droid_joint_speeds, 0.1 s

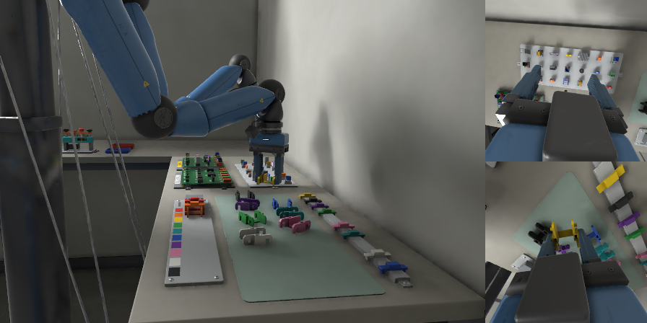R joints -33 20 87 0 -106 -32, 477 45 65, 1 0 -100, 90 -43 0, 46. L joints 23 8 122 0 -105 -23, 492 391 182, 39 16 -91, 3 -99 -16, 94. Torso joints 761. Base. Camera 368 -916 278, 4 98 -17, 100 -4 2

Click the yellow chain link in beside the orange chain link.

[0.03, -0.35, 0.52, -0.02, -0.14, 1.39, 0.62, 0.00, 0.00, 0.00, 0.00, 0.00, 0.00, 0.00, 0.000, 0.000, 0.000, 0.00]
